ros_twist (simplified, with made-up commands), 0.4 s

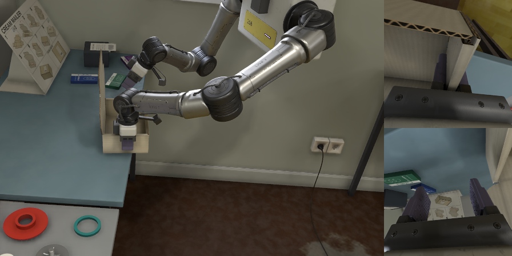R 490 -221 111, 46 -28 -84, 52 85 1, 68. L 587 74 35, 0 0 -100, 28 96 0, 9. Base. Camera 956 1243 965, -38 -73 -57, -91 40 10

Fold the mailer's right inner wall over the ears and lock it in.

right_twist: {linear: {x: -0.043, y: -0.129, z: -0.010}, angular: {x: 0.18, y: -0.08, z: -0.45}}
right_gripper: {position: 0.081}
left_twist: {linear: {x: 0.014, y: -0.058, z: 0.002}, angular: {x: 0.01, y: 0.00, z: 0.41}}
left_gripper: {position: 0.008}
cmd_vel: {linear: {x: 0.000, y: 0.000}, angular: {z: 0.000}}
